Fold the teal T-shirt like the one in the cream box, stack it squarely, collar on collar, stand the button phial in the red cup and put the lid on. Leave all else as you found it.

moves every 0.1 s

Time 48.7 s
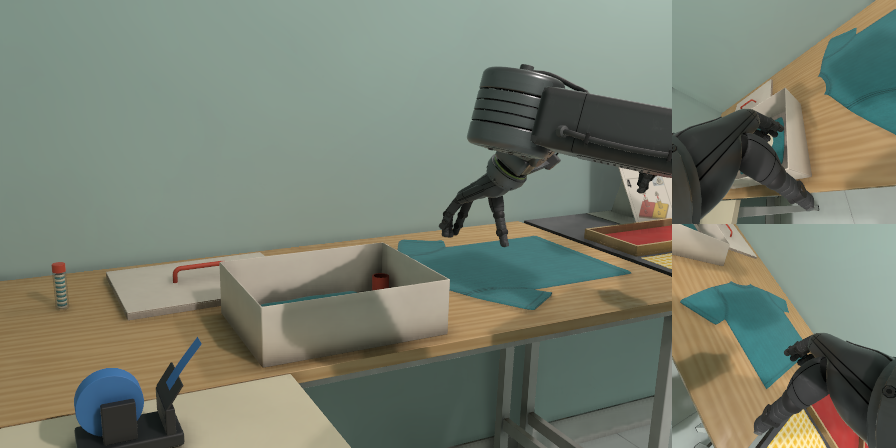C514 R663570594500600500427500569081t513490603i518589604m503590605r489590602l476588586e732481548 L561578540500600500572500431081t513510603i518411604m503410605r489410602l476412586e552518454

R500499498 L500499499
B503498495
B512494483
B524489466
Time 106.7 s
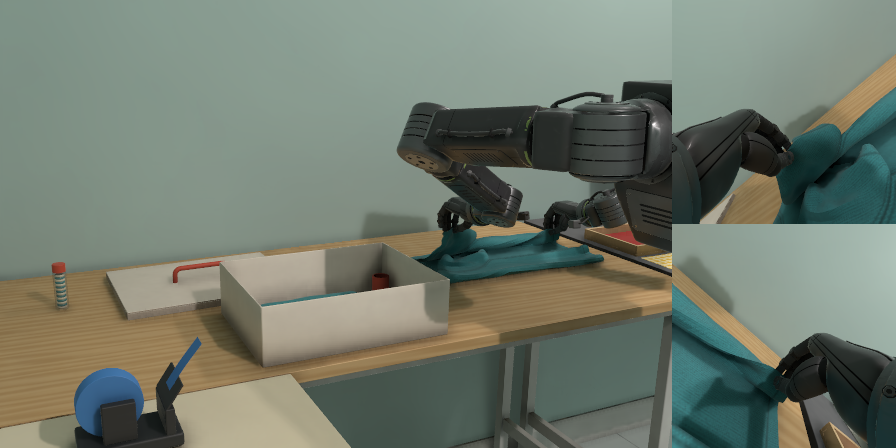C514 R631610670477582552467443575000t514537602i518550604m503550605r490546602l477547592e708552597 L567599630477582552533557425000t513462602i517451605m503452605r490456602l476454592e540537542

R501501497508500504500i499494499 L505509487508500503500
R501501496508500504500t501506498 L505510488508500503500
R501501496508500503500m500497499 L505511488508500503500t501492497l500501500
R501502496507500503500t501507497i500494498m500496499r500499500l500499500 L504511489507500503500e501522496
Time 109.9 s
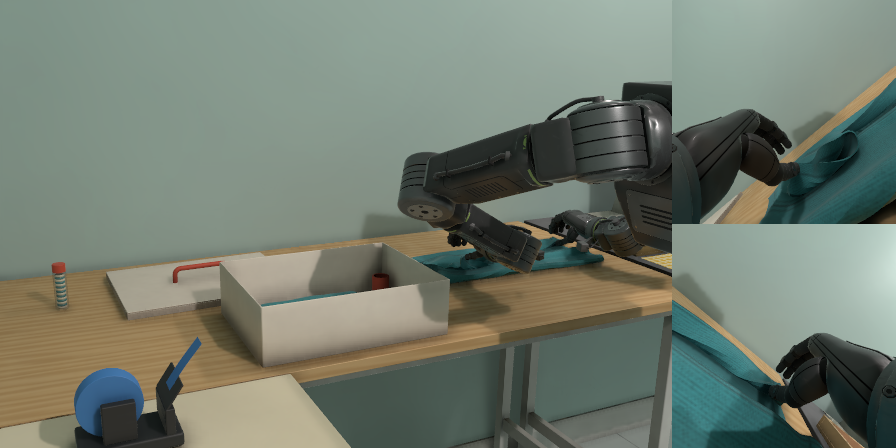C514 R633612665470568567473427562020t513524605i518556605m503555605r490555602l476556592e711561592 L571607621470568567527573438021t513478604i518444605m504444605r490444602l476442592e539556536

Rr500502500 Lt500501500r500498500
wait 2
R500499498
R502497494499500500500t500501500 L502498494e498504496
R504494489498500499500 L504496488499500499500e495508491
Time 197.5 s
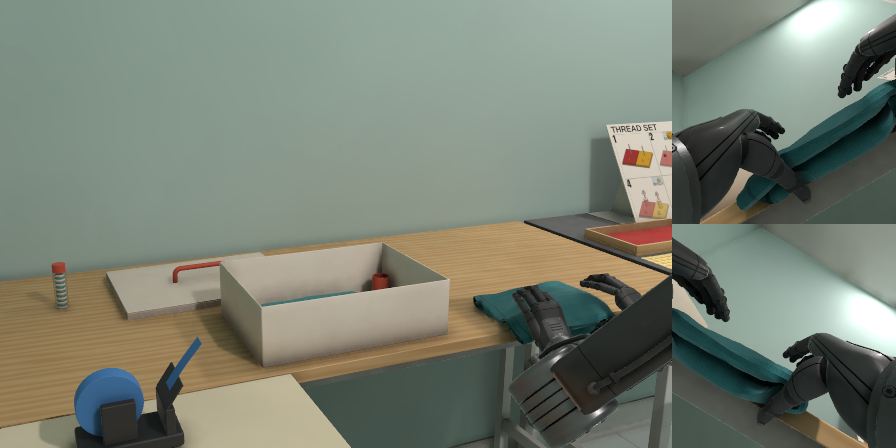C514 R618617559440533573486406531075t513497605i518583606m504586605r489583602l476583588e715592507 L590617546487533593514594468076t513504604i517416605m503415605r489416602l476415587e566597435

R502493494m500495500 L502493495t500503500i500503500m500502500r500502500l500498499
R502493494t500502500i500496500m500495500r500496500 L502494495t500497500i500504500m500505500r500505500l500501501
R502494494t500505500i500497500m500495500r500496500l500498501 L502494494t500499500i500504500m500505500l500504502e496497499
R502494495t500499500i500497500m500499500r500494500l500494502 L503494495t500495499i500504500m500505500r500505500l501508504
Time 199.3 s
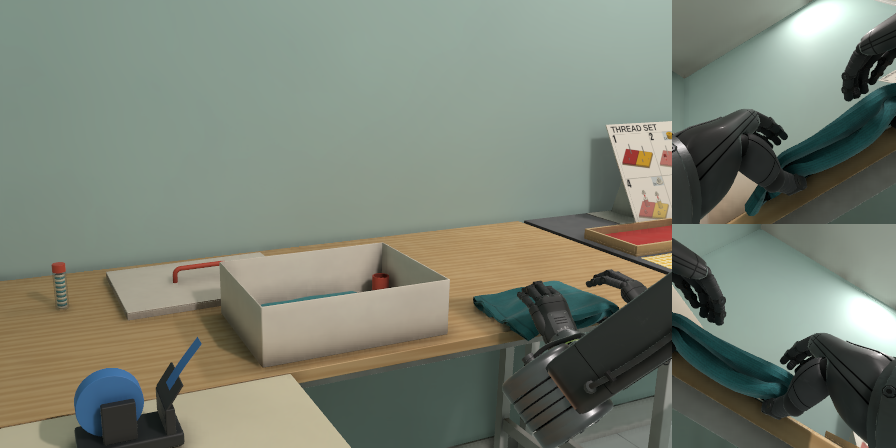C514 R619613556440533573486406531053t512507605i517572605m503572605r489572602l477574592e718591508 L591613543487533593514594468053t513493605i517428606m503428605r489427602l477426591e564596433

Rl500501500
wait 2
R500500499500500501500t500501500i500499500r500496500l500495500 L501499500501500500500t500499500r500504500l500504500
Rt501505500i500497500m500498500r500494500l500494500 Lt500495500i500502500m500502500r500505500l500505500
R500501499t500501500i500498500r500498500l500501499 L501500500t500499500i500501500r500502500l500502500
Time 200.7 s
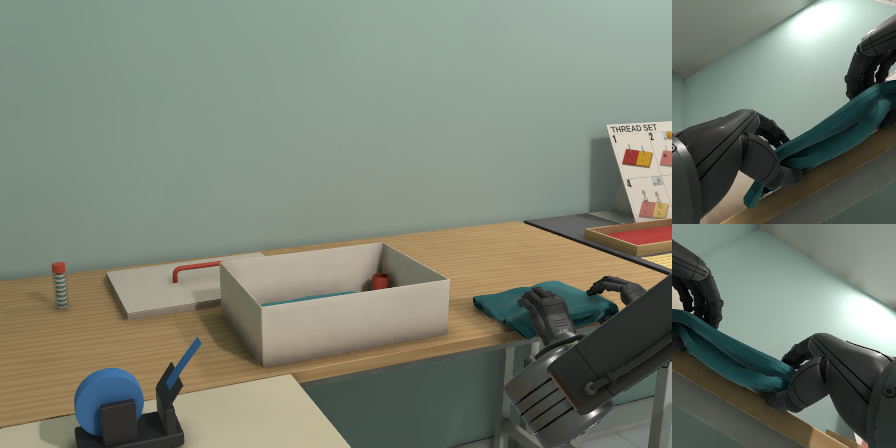C514 R619614556439533573487406531031t513517605i517559605m504560605r489560602l477561592e717591508 L591614544487533594514594469031t513484605i517440606m504440605r489440602l477438592e565596434

R500501499t500505500i500495500m500495500r500495500l500495500 L501501499t500495500i500506500m500505500r500505500l500505500
R501502499t500505500r500497500l500497500 L501502499t500495500
R501502499t500505499m500499500r500494500l500494500 Lt500496499i500503499m500501499r500505500l500506500
R501502498t500510498i500495499m500497499r500494500l500494500 L501502499t500491498i500505499m500502499r500506500l500506500
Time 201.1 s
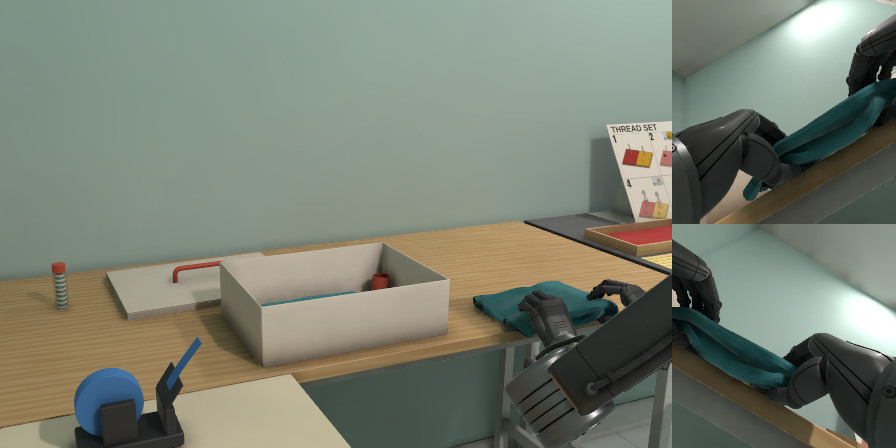C514 R619615556439533573487406531020t513522605i517555605m504555605r489554602l477556592e717591508 L591615544487533594514594469020t513478605i517446605m504445605r489446602l477444592e565596434

R501502498t501515496i500492498m500496499r500495500l500495500 L501502498t499496500i500502500m500503500r500502500l500502500
Rt501513496i500492498m500495499r500497500 Lt500497499i500501500m500501500r500503500l500502500
Rt501509497i500494498m500496499r500497500l500497500 Lt501492498i500505499m500502500r500503500l500503500
R500499499m500497499r500497500 Lt501487496i500508498m500504499r500504500
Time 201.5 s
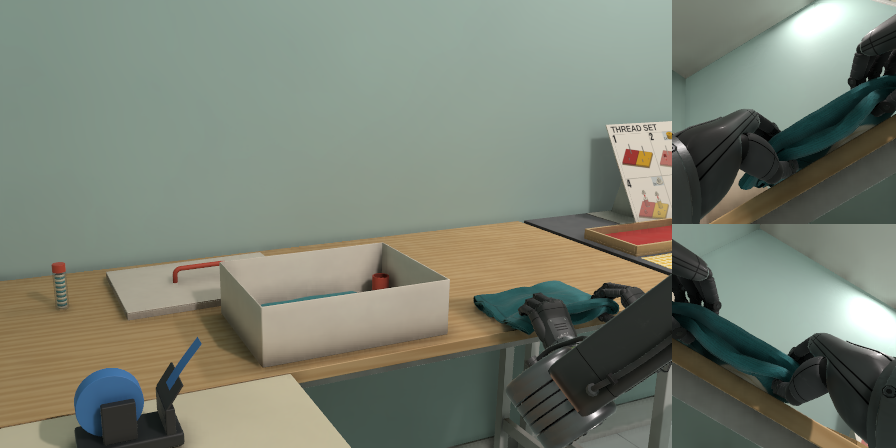C514 R619616556439533573487406531006t514532602i517550604m504551604r489549602l476551592e717592507 L591616543487533594514594469012t513472603i517449605m504447605r489450602l477448592e565597434

Rt500507497i500494498
Rt500508497m500497499l501499500 Lt501490497i500506498m500503499l500502500
Li500507498r500502500
Rr500498500l500499500 Lt501490497m500502500l500502500
Lm500503500r500503499
Rl500499500 Lt501489496
Rt500509497i499493498 Li499508498m500503499l500501500
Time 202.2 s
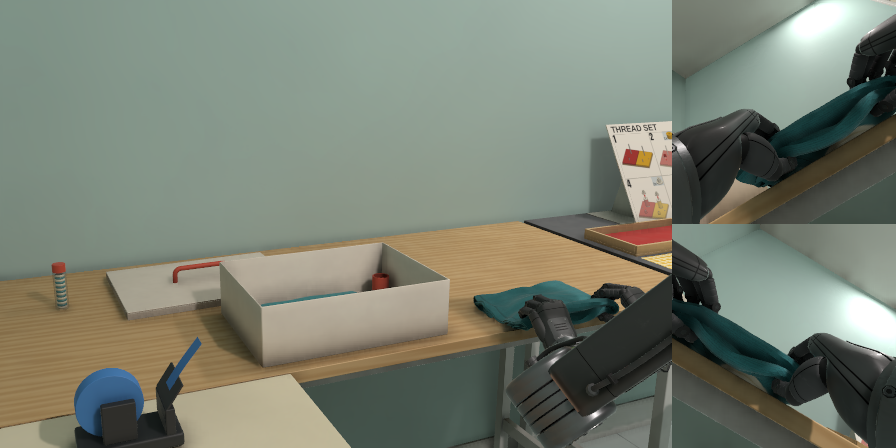C514 R619616556439533573487406531005t514532603i517550605m504550604r489547603l477548592e717592507 L591616543487533594514594469006t514469603i517451605m504451605r489453602l476453592e565597434

Rr500499499 Lt501488496
Lr500502500l500501500
Ri500493498 Li500509497m500503499r500503500l500501500
Lt501487496l500502500
Rm500497500r500498500
Rl500499500 L500498499m500503499
R500495500499501499500m500497499 L500495500498500500500i499509497m500504499r501503499
R500491501497501498500t501510497i500493498 L500491500497500499500t501486495
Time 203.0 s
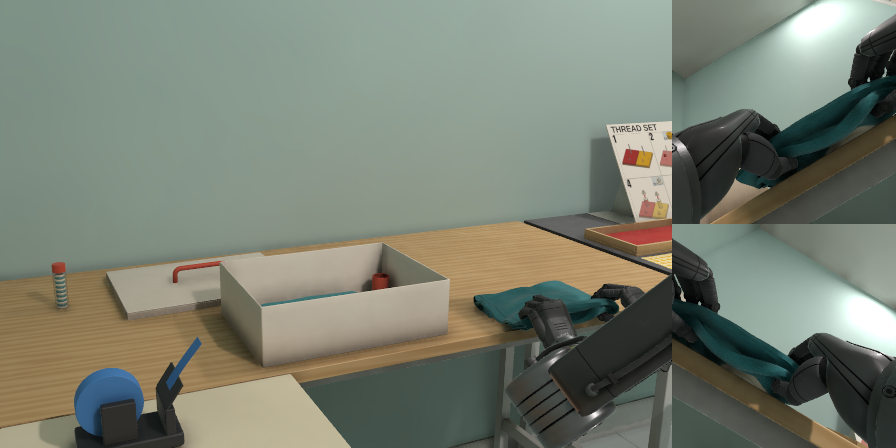C514 R619615556440533573487406532005t514532603i517549605m503549605r489546603l477547592e717592507 L591615543487533593514594469006t514469604i518451606m503452605r489455603l476455592e565597434

R500487501495500498500 L499487501496500498500i499510497
R500485501494500498500i500492498 L499485501495500498500l501501500
R499483501494500498500t500511496m500497499r500498499l500499500 L499483501494500498500
R500482501494500497500 L500482501493500497500t501485495
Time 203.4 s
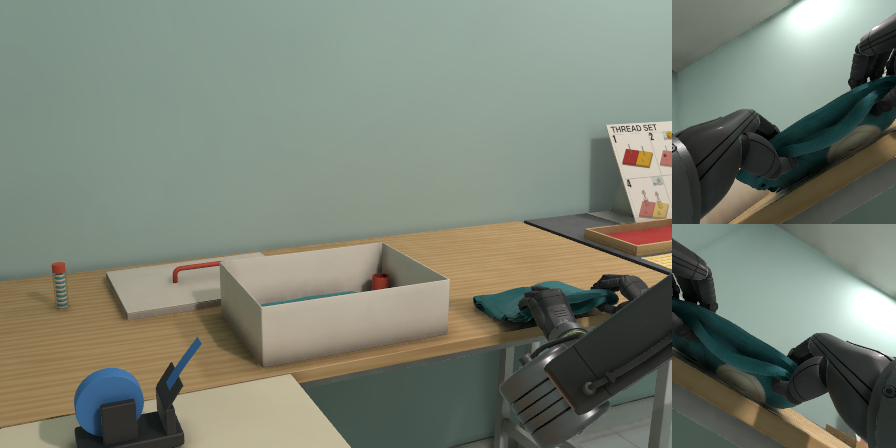C514 R619611557441539571484409538005t514532603i518549605m503549605r489546603l477546592e719590509 L591611544488539591516592463005t514470604i517451606m503452605r489456603l477456592e563595433

R499482502493500497500i499492497l500499500 L499482502493500497500
R499481502493500497500t500512496m500496499r501498500 L499482502493500497500i500510496m500504498r500503499
R499482503492500496500 L499482502492500497500l500501500
R499482502492500496500i500491497l500499500 L499482502492500496500
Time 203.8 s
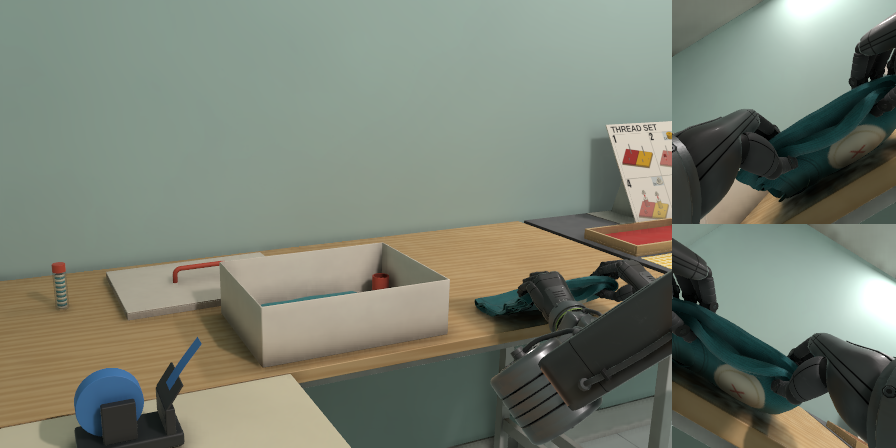C514 R619605557443548567481413545005t514531604i517549605m503548605r489545603l477545592e721587511 L590605545489547587520587455005t513470605i517452606m503453605r489456603l477456592e560593432

R499482503491500496500 L499482503491500496500t501484494
R499483503491499496500r500498499e502484511 L499482504491500496500
R498484504490499496500 L499483504490500496500
R498483504490500496500 L498483504490500496500
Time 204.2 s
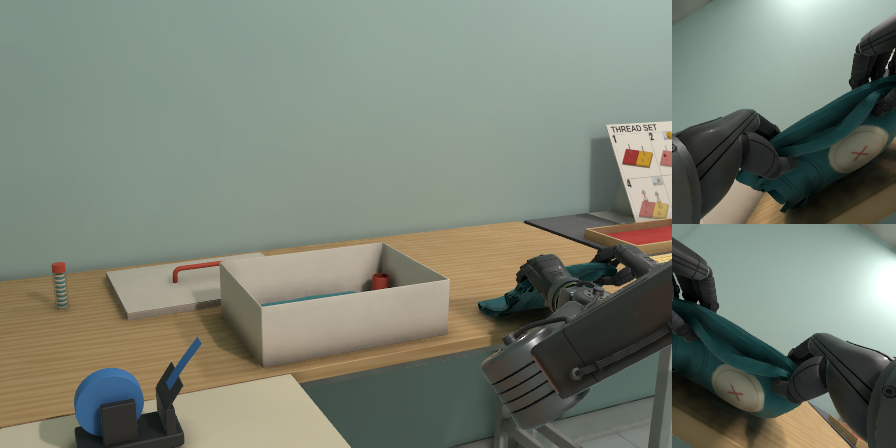C514 R618600559445557561476420554005t514531604i518548605m503548605r489544602l477544592e723582514 L590600546492557582524581446005t513470605i518452606m503453605r489456603l477457592e557589434

R498483504490500496500 L498484504490500496500
R498484504490500495500t501513495 L498484504490501495500
R498484505489500495500 L498484505489501495500
R498484505489500495500 L498484505489500495500
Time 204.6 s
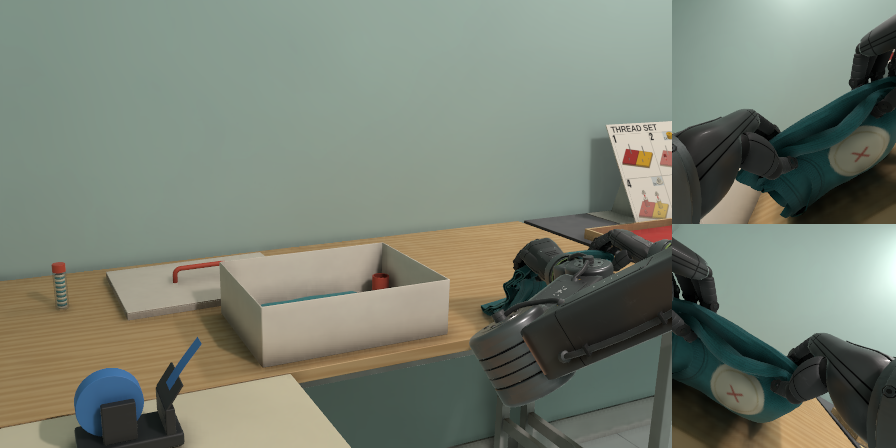C514 R617595560449567553472428564005t514531604i518548605m503547605r489544602l477544592e722577517 L589595548496567574528572437005t513470605i518452605m503453604r489456603l477457592e554584437

R498485505489500495500 L498485505489500495500
R498485506489500495500 L498485505489500496500e493477515
R497486506489500495500 L498486506489500496500
R497486506489500495500 L497486506488500495500
